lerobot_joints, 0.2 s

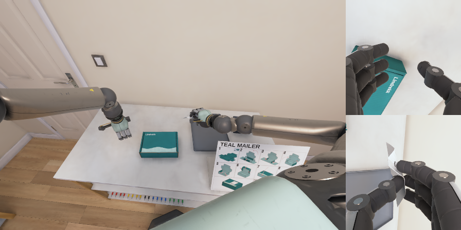R joints 27 79 -58 127 -5 -42 94, 560 -323 1050, 82 7 -57, 58 -11 81, 0, tips 0 -8 144, 23 1 145, 0 6 147, -23 4 145. L joints 101 11 -127 81 -54 4 -15, 633 86 992, 21 2 -98, 97 6 21, 39, tips 0 29 145, 23 -28 146, 0 -28 146, -23 -28 147. Torso joints 872. Base. Head -20 47. Camera 130 -30 1598, 64 -23 -73, -34 -94 0
{"right_j1.pos": 26.6, "right_j2.pos": 79.3, "right_j3.pos": -57.8, "right_j4.pos": 126.7, "right_j5.pos": -4.8, "right_j6.pos": -42.2, "right_j7.pos": 93.8, "right_grip.pos": 0, "right_thumb_x.pos": 0.0, "right_thumb_y.pos": -7.8, "right_thumb_z.pos": 143.8, "right_index_x.pos": 23.0, "right_index_y.pos": 0.7, "right_index_z.pos": 144.6, "right_middle_x.pos": 0.0, "right_middle_y.pos": 5.8, "right_middle_z.pos": 147.3, "right_ring_x.pos": -23.0, "right_ring_y.pos": 4.0, "right_ring_z.pos": 144.8, "left_j1.pos": 101.1, "left_j2.pos": 11.3, "left_j3.pos": -127.1, "left_j4.pos": 81.2, "left_j5.pos": -53.7, "left_j6.pos": 3.7, "left_j7.pos": -14.9, "left_grip.pos": 31, "left_thumb_x.pos": 0.0, "left_thumb_y.pos": 28.9, "left_thumb_z.pos": 144.9, "left_index_x.pos": 23.0, "left_index_y.pos": -27.8, "left_index_z.pos": 146.2, "left_middle_x.pos": 0.0, "left_middle_y.pos": -28.0, "left_middle_z.pos": 146.4, "left_ring_x.pos": -23.0, "left_ring_y.pos": -27.8, "left_ring_z.pos": 147.0, "t1.pos": 872.0, "forward.pos": 0.0, "left.pos": 0.0, "turn_left.pos": 0.0, "pan.pos": -20.0, "tilt.pos": 47.0}

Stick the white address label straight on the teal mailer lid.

{"right_j1.pos": 26.8, "right_j2.pos": 72.3, "right_j3.pos": -62.4, "right_j4.pos": 127.6, "right_j5.pos": 8.1, "right_j6.pos": -44.8, "right_j7.pos": 79.3, "right_grip.pos": 0, "right_thumb_x.pos": 0.0, "right_thumb_y.pos": -3.2, "right_thumb_z.pos": 141.4, "right_index_x.pos": 23.0, "right_index_y.pos": 1.0, "right_index_z.pos": 144.4, "right_middle_x.pos": 0.0, "right_middle_y.pos": -1.6, "right_middle_z.pos": 144.1, "right_ring_x.pos": -23.0, "right_ring_y.pos": 4.6, "right_ring_z.pos": 144.4, "left_j1.pos": 101.0, "left_j2.pos": 11.3, "left_j3.pos": -127.1, "left_j4.pos": 81.1, "left_j5.pos": -53.6, "left_j6.pos": 3.7, "left_j7.pos": -14.9, "left_grip.pos": 31, "left_thumb_x.pos": 0.0, "left_thumb_y.pos": 29.3, "left_thumb_z.pos": 145.0, "left_index_x.pos": 23.0, "left_index_y.pos": -28.2, "left_index_z.pos": 146.2, "left_middle_x.pos": 0.0, "left_middle_y.pos": -28.1, "left_middle_z.pos": 146.3, "left_ring_x.pos": -23.0, "left_ring_y.pos": -27.6, "left_ring_z.pos": 147.1, "t1.pos": 872.2, "forward.pos": 0.0, "left.pos": 0.0, "turn_left.pos": 0.0, "pan.pos": -19.9, "tilt.pos": 47.0}
